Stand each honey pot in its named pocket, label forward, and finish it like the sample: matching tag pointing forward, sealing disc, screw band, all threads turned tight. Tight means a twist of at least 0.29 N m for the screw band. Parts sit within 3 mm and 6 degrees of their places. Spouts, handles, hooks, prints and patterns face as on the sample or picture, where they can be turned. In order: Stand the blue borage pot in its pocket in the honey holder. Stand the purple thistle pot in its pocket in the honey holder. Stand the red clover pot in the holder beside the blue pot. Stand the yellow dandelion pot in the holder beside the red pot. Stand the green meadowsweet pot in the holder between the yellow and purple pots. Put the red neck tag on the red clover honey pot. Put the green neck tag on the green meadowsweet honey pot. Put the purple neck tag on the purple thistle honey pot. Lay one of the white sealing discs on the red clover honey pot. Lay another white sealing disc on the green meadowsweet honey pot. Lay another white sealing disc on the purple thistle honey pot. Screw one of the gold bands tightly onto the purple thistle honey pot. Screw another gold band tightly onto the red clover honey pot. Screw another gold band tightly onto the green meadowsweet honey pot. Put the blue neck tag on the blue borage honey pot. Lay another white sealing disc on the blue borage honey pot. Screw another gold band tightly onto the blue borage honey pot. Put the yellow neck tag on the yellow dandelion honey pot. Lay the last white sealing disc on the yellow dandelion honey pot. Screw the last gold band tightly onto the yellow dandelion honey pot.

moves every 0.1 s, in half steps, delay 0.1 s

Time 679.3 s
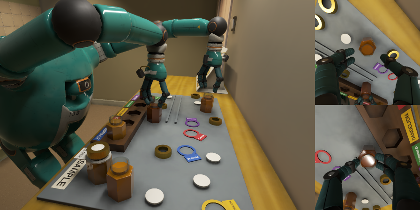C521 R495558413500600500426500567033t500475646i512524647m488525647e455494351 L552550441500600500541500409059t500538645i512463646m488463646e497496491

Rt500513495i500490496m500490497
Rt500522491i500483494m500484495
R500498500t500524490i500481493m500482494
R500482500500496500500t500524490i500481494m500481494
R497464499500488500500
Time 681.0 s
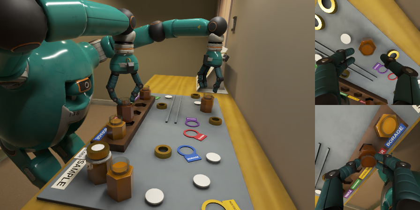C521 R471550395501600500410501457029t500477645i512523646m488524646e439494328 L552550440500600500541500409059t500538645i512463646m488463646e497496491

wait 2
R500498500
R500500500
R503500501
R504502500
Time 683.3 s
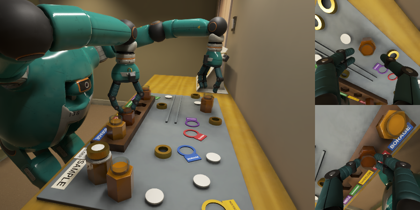C521 R472556395500600499410500457029t500477645i512523646m488524647e441498328 L552551440500600500541500409057t500538645i512463646m488464646e497497491

Rt500498500i500503500m500503500 L503534501t500495500i500505500m500505500
Rt500497500i500504500m500504500 L500526500t500495500i500505500m500505500
R500496500t500492500i500508500m500508500 L500518500t500495500i500505500
R500488500t500486500i500512500m500511500 Lt500495500i500505500m500504500
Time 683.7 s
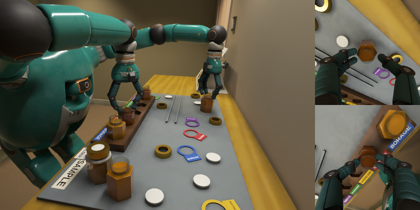C521 R472556396500600500410501457035t500474646i512526647m488527647e440498328 L552558441500600500541500409045t500531645i512469646m488470646e498500491

R499480498t500489500m500509500 Lt500495500i500505500m500504500
R500474496i500506500m500505500 Lt500495500i500505500m500504500
R501470488 Lt500495500i500505500m500504500
R502470472 Lt500498500i500500501m500499500
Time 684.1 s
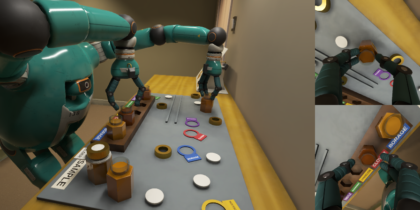C521 R472552395501600500410501457058t500462646i512537647m488537647e439496328 L553559441500600500541500409035t500526645i512475646m488474646e498500491

R504474458e470488479 Lt500492497i500506498m500506498
R506480444 Lt500483494i500513496m500513497
R507484437 L500498500t500477490i500519493m500519494
R507488432 L496480500500506500500
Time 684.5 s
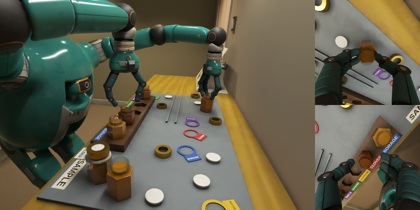C521 R472547387501600500410501457058t500462646i512537647m488537647e433494323 L553559440500600500541500409031t500523645i512476646m488475646e498500491

R509490431 L488462497498516501500t500477491m500518494
R507494432 L460454486497542499500
R506496430 L430460479500570500500t500478491
R506498430 L413468473500588500500i500518494e487466533
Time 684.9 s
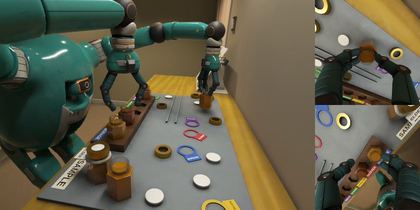C521 R474544372500600500410500457058t500462646i512537647m488537647e425496317 L549553439500600499526499404029t500523645i512477646m488476646e497497494

R508498429500500500500 L411478472500594500500
R509500431 L411484472500596500500
R509502431 L412488474500598500500
R509502431e470500488 L414490475501598502500
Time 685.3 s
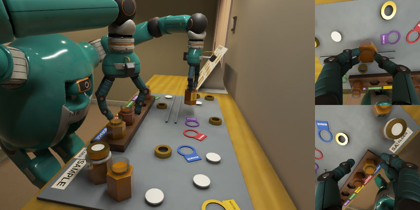C521 R475544356500600501410500457058t500462646i512537647m488537647e417498312 L529548434501600500459500409029t500523645i512477646m488476646e495491500

R507502432 L416492474499598503500e496492502
R506504435500500500500 L418494473499598503500
R507506437 L418496473500598500500
R508506443 L415500472501596502500
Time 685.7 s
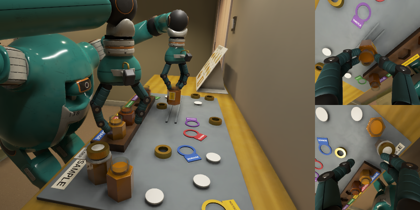C521 R477545342500600501410500457058t500462646i512537647m488537647e411499310 L511546428500600500408500460029t500523645i512477646m488476646e494490501

R506506448 L413500473501596502500e502502481
R505506455 L411502472499596503500e501500475
R504508462 L408502472498594501500e501500470
R503510470 L413506473500584500500e502504463
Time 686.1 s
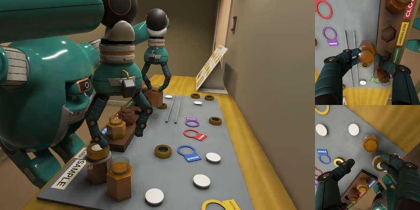C521 R478546330500600501410500457058t500462646i512537647m488537647e408500308 L492547422500600500405500531029t500523645i512477646m488476646e495490497

R502512477 L427510478500568500500e501504466
R502512486 L450514484501548502500
R502510495 L473516491501528502500
R500508500 L489510496
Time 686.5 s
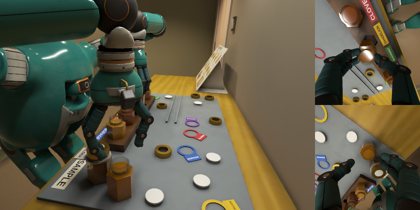C521 R479548325500600500410500457058t500462646i512537647m488537647e407501308 L476549418500600500433500574029t500523645i512477646m488476646e495491490

L495504498498502501500
hold
L500498500
hold
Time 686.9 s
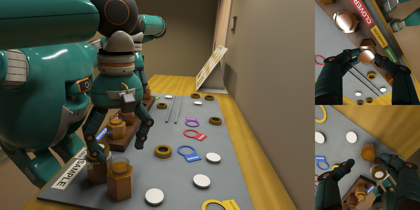C521 R479549325500600500410500457058t500462646i512537647m488537647e407501308 L474551417500600499437500578029t500523645i512477646m488476646e495492489

hold
L500500500
L499502503502500499500
L497506504502498499500
L495506503
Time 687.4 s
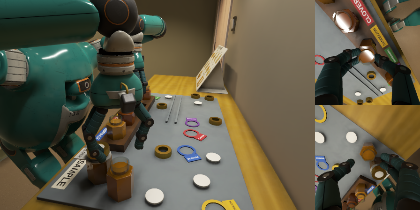C521 R479549325500600500410500457058t500462646i512537647m488537647e407501308 L474551418500600500437500578029t500523645i512477646m488476646e495492489

L496506502
L499508503
L501510502
L500510500
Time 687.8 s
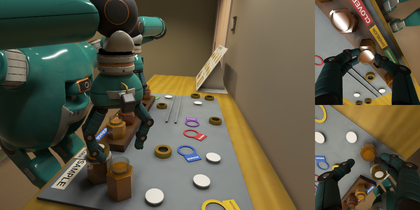C521 R479549325500600500410500457058t500462646i512537647m488537647e407501308 L474553418500600500436500577029t500523645i512477646m488476646e496493489

L500508500
L500508500
L500510500
L500510500
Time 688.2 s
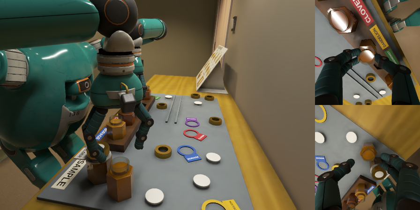C521 R479549325500600500410500457058t500462646i512537647m488537647e407501308 L474555418500600500436500577029t500523645i512477646m488476646e496494489

L500510500
L500510500
L500506500
L500502500
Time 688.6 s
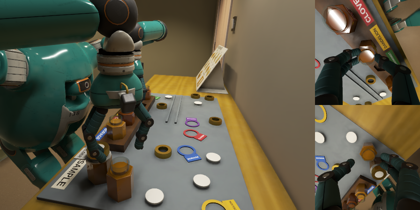C521 R479549325500600500410500457058t500462646i512537647m488537647e407501308 L474557418500600500436500577029t500523645i512477646m488476646e496496489

hold
hold
R501514497t500504500i500496500m500496500 Lt500484494i500514496m500514496
R500528496t500505500i500495500m500495500 Lt500494499i500505499m500505499
R500536496t500505500i500495500m500495500 L502500499t500501500i500499500m500499500
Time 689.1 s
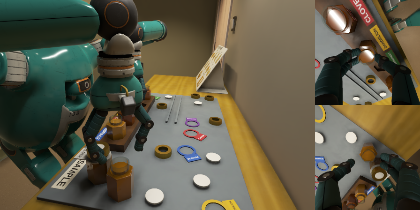C521 R479551324500600500410500457056t500463646i512536647m488536647e407502308 L474557418500600500436500577030t500523645i512477646m488476646e496496489

R499534498t500505500i500495500m500495500 Lt500502500i500498500m500498500
R500526500t500505500i500495500m500495500 L500500500t500502499i500497500m500496500
R500516500t500506500i500494500m500495500 L500498500t500503500i500496500m500496500
Rt500506500i500494500m500494500 L500492500t500512500i500488500m500490500
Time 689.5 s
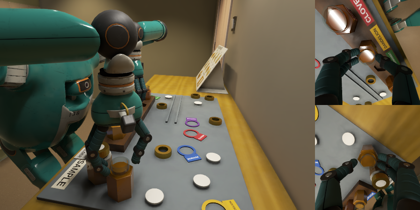C521 R479558324500600500410500457044t500469646i512530647m488530647e406503307 L474557418500600500436500577036t500526645i512474646m488473646e496496489

Rt500506500i500494500m500494500 L500484500t500514500i500490500
Rt500506500i500494500m500494500 L500478500t500510500i500492500
Rt500506500i500494500m500499500 L503474501500498500500t500503500
Rt500501500i500498500 L511472508500494500500
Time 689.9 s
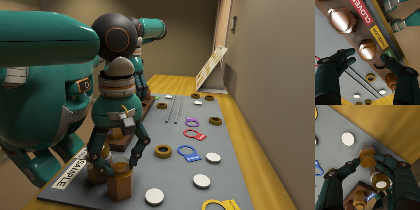C521 R478558324500600500410500457033t500475646i512524647m488525647e406504307 L474554418500600500436500577057t500539645i512465646m488464646e496494489

Rt500510497i500493498m500492498 L519472515500490500500e494482519
Rt500518493i500487495m500484495 L527476523500488500500
R500496500t500518493 L531478527500488500500
R500476500500498500500t500518493i500486495m500484495 L538482533500486500500
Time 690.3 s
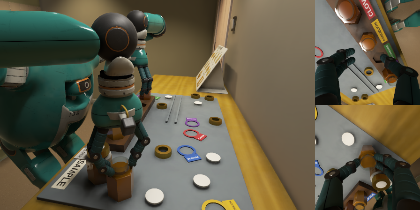C521 R478558324500600500410500457030t500476646i512522647m488524647e406504307 L478548422500600500431500572057t500538645i512464646m488464646e495491494

R501450502500496500500i500487496 L542484535500484500500
R501424502500490500500t500520492i500485495m500483494 L543486537500482500500
R502404504500486500500t500521492i500484495m500482494 L543488537500482500500
R501400529500482500500t500523490i500482494m500480493e519468515 L543490537500482500500
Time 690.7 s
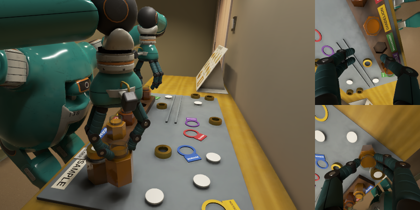C521 R479546324500600500412500452029t500477645i512522646m488524647e407502308 L487544429500600500422500563057t500538645i512464646m488464646e495491502

R500410560500480500500t500524490m500479493e525466519 L543490537502480499500
R498436592500478500500 L544492539502480499500
R500460614500476500500 L543492537500480500500e491496536
R501474624498476501500 L544494536500480500500
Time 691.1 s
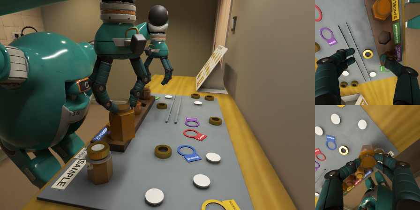C521 R479530339500600500420501440029t500477645i512522646m488524647e412495311 L497543437500600500414500551057t500538645i512464646m488464646e494492510

R500480627500476500500 L544494536500480500500
R499484625500476500500 L544496539500482500500
R499488625501474502500e561478548 L543496537500482500500
R500492627503474501500e563476556 L543496537500480500500
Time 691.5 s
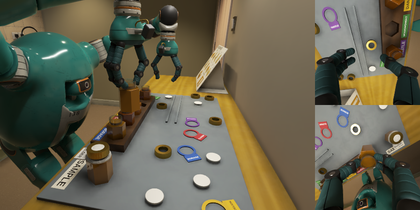C521 R479526367500600499433500426029t500477645i512522646m488524647e425492319 L506541445500600500408500538057t500538645i512464646m488464646e492492517

R500496627502474499500e565478564 L543498537502480499500
R500500627500474500500e566482570 L543498537502482499500
R500502627500476500500e565486577 L539500534500484500500
R500506627502476499500e560490582 L537500531500486500500
